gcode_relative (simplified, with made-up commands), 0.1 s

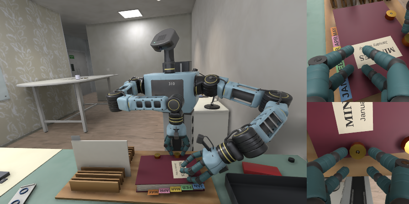R 338 123 63, 0 0 -100, 30 -95 0, 31, tips 19 -24 131, 19 24 131, -19 23 131, -19 -23 131. L 462 198 71, 8 -78 -62, -99 -11 0, 12, tips 18 14 131, 19 -14 131, -19 -14 131, -19 14 131. Base. Camera 896 298 438, -87 -43 -24, -43 90 -6

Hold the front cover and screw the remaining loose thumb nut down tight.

T1 G91 G1 X3.2 Y-2.3 Z-0.4 A-0.4 B-0.3 C12.5 S31.4
T2 G91 G1 X0.0 Y0.0 Z0.0 A0.0 B0.0 C0.0 S11.7
